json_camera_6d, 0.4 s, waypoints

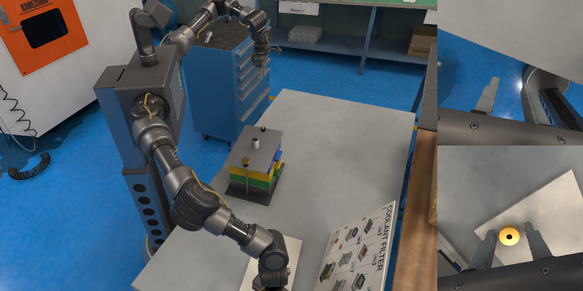R 165 501 970, 9 76 64, -74 -38 56, 45. L 218 -361 1591, 9 76 64, -36 62 -69, 35. Base. Camera 1041, -9 -76 -64
{"right": {"position": [0.165, 0.501, 0.970], "rotation": [-0.665, 0.524, -0.532, -0.741, -0.377, 0.555], "gripper": 0.045}, "left": {"position": [0.218, -0.361, 1.591], "rotation": [0.927, 0.171, -0.335, -0.364, 0.624, -0.692], "gripper": 0.035}, "base": [0.000, 0.000, 0.000]}

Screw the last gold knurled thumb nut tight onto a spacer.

{"right": {"position": [0.165, 0.501, 0.969], "rotation": [-0.665, 0.524, -0.532, -0.741, -0.378, 0.555], "gripper": 0.000}, "left": {"position": [0.219, -0.361, 1.591], "rotation": [0.927, 0.171, -0.334, -0.364, 0.624, -0.692], "gripper": 0.035}, "base": [0.000, 0.000, 0.000]}
